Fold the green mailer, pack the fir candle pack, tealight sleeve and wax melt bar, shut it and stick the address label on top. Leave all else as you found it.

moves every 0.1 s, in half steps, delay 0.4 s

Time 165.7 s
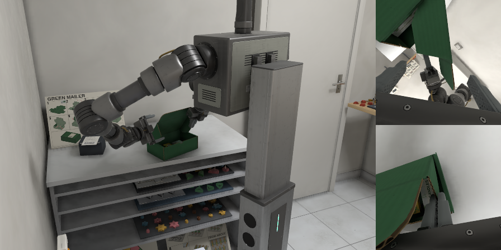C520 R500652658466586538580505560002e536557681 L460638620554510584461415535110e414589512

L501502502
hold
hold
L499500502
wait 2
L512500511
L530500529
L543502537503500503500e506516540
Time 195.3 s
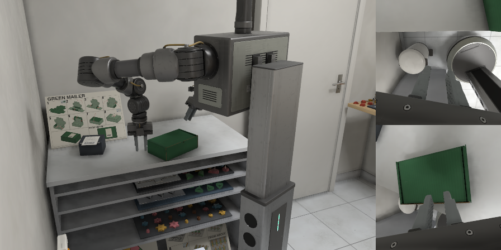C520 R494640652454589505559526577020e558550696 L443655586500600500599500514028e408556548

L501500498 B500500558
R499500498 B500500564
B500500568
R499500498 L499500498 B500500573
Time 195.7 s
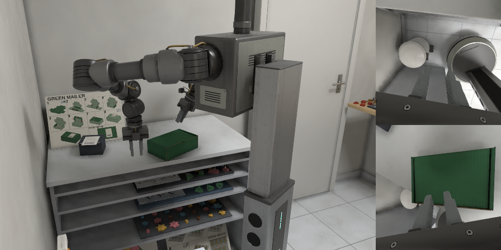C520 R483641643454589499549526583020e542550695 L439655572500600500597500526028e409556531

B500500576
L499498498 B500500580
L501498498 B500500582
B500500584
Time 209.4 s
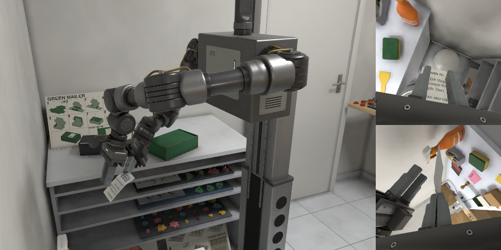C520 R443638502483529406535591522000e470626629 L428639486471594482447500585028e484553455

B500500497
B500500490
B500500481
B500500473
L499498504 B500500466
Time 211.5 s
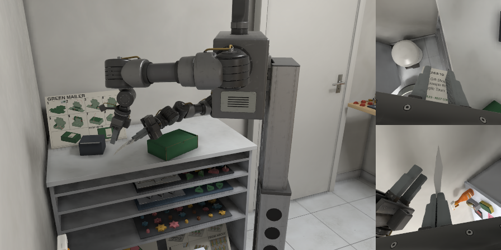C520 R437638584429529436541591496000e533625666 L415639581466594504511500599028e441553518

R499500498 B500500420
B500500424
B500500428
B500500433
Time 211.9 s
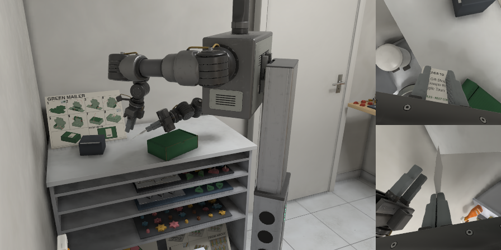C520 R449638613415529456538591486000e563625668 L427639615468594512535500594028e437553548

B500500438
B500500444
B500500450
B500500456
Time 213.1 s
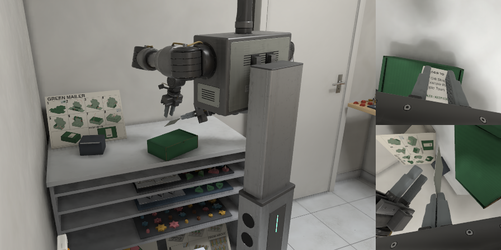C520 R488638655404529500528591470000e617626652 L470639667477594525574500568028e449553606

hold
hold
R495522491500498500500
R490546482500494500500 L499504498
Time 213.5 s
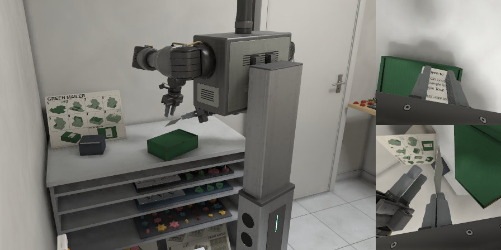C520 R488638655404529499528591470000e618626651 L470639667477594525574500567028e450553607

R492568473500492500500 L502522493500498500500
R500574473 L506546484500496500500
R511572474500496500500 L509572476500494500500
R516560476 L512588471500494500500
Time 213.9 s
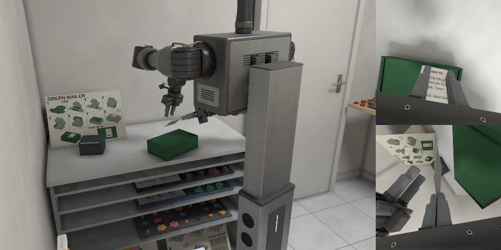C520 R488641654404529498528591470000e618626651 L470639667477594525574500567028e450553607

R516550483 L511584474
R513544488 L510572478500496500500
R506526494 L506552486
L506540492
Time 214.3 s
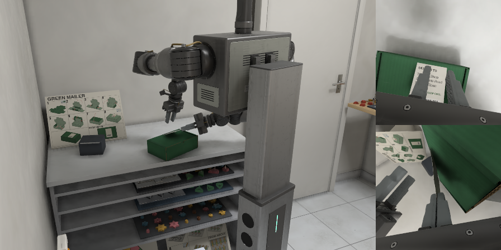C520 R488654649404529495529591471000e617629646 L471649664477594525572500570028e450558606

R500502500 L505522494
hold
hold
hold
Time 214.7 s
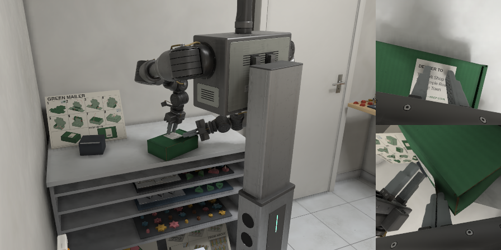C520 R490661647404529495529591471000e618630642 L473662660476594524570500571028e452568605

R500496500500500500513
R504490501
R521484502
R545478503500500500519
R566482505
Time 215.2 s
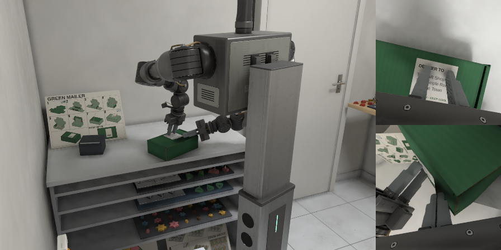C520 R490661647404528495529591471000e618630642 L473663660475594524570500571028e452570605

R573486513
R580494524 L498494501
R591500533 L501482496
R601502538 L520482477
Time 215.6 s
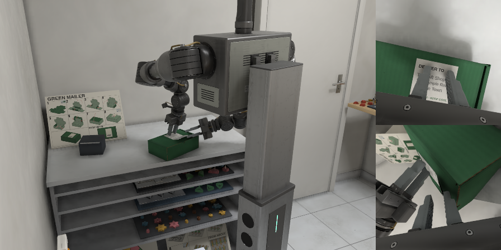C520 R496659647404529495529591471020e622629643 L474663660476594524570500571028e453570605

R603502538 L544494458
R591502533 L542514460
R571502527 L523526478
R538502516 L504524493
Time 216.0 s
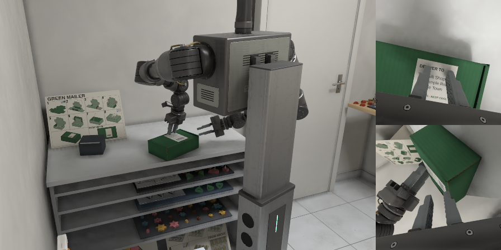C520 R512658652405529495529591471020e637622645 L474661659476594524570500571028e452569605

R513502509 L498510499
L498492499
L503478495e497480505
L523478478e508468514
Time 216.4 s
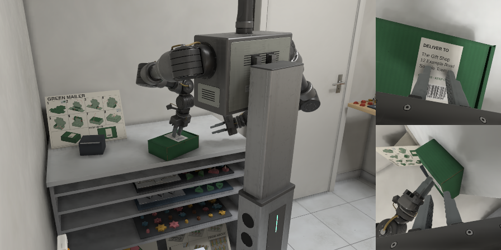C520 R529658658404529495529591471020e650612647 L480664653476594524570500571028e453571604

L544492458e520478517
L540516461
L523530478
L506526494
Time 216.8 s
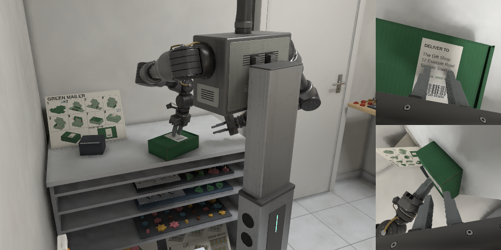C520 R529658659404529495529591471020e652611647 L480661652476594524570500571028e452570605

L498508501500500500522
L498504501
hold
hold
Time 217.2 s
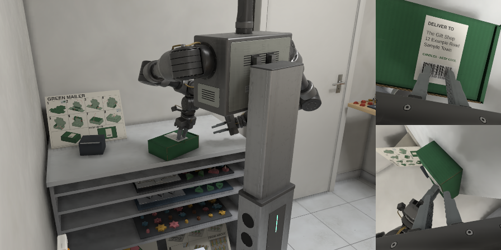C520 R530658659404529495529591471020e652611647 L487664646476594524570500571028e456569607

hold
L499502498500500500478
hold
hold
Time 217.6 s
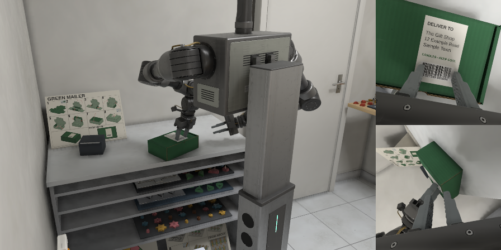C520 R530658659404529495529591471020e652611647 L487664646476594524570500571050e456570607

hold
R506490500500500500540 L498484501500500500522
R515480502 L496464499500500500532e494460508
R521472502 L485446492e484430509
R521470500 L471440480e473424502
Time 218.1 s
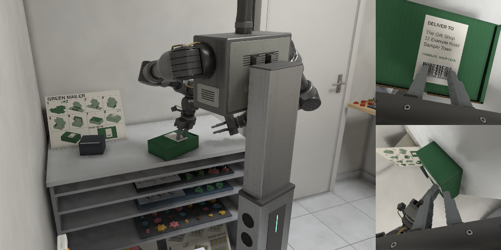C520 R530658659404529495529591471020e652611647 L487664646476594524570500571029e456570607

R520470498 L455436468e457418490
R518474499 L442432461e451410482
R511484501 L437428457
L439430456
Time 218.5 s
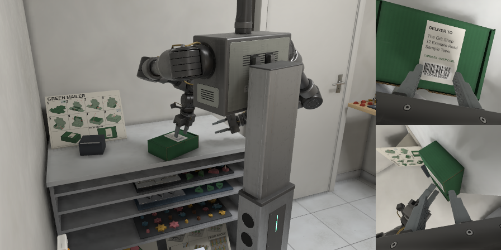C520 R532655659404529495529591471044e655608648 L486658646476594524570500571061e455563608

R500498500 L447438464
L458452473
L476472484
hold
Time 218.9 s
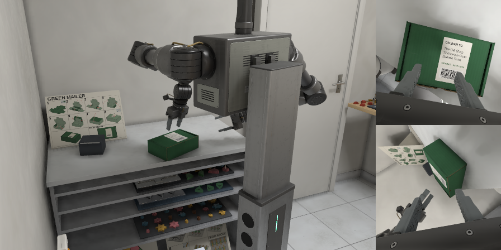C520 R536650659404529495529591471060e658604649 L476645639476594525570500571061e445547604

hold
hold
hold
L499500498
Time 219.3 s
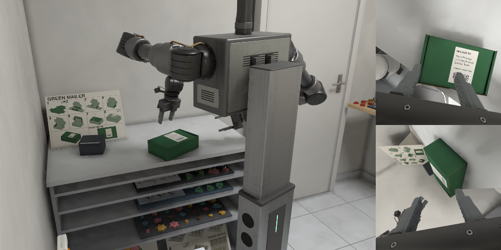C520 R535650659404529495529591471060e659604649 L467635633476594524570500571061e437538598

hold
hold
hold
hold
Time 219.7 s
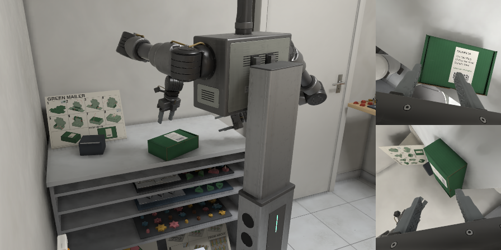C520 R536650659404529495529591471060e659604649 L467635633476594524570500571061e437538598

hold
hold
hold
hold
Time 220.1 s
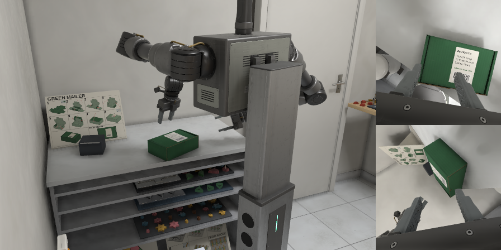C520 R536650659404529495529591471060e659604649 L467635633476594524570500571061e437538598

hold
hold
hold
hold
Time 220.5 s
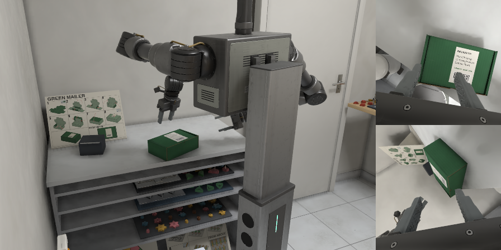C520 R536650659404529495529591471060e659604649 L467635633476594524570500571061e437538598

done
